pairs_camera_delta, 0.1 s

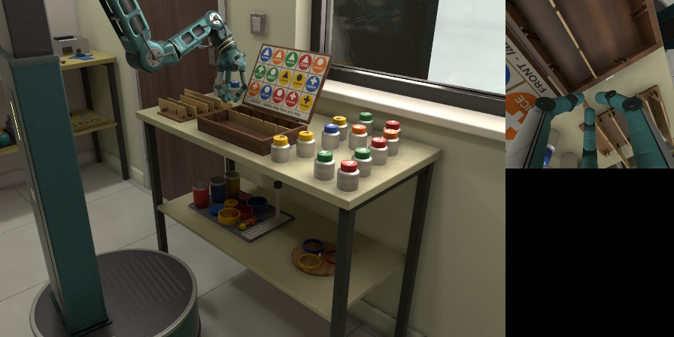R -76 -236 1552, -5 94 35, -95 -15 26, 21, tips 0 -18 152, 16 9 152, -16 9 153. Base. Camera 498, -1 -91 -42

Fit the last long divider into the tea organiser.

position x=-29 y=-19 z=+40 rotation rx=-0.2 ry=-0.4 rz=+0.9 grip=-1 thumb thumb_x=+0 thumb_y=+0 thumb_z=+0 index index_x=+0 index_y=+0 index_z=-1 middle middle_x=+0 middle_y=+0 middle_z=+0
